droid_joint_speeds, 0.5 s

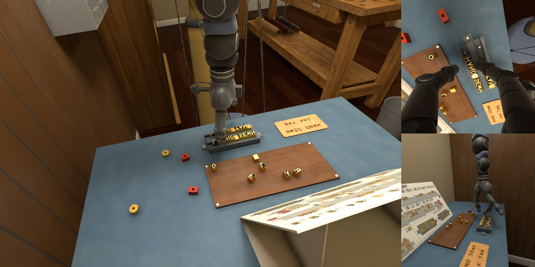R joints -1 111 -73 122 -15 -10 0, 189 -712 84, 0 0 -100, -16 99 0, 82, tips 0 -32 181, 15 20 179, -15 125 156. Torso joints 885. Base. Camera 353 -1179 528, -34 65 -68, 92 38 -10

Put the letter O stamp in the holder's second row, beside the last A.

[-0.01, -0.03, 0.01, -0.36, 0.01, 0.31, -0.11, 0.46, 0.000, 0.000, 0.000, 0.000, 0.000, 0.000, 0.000, 0.000, 0.000, 0.000, 0.000, 0.000, 0.000]
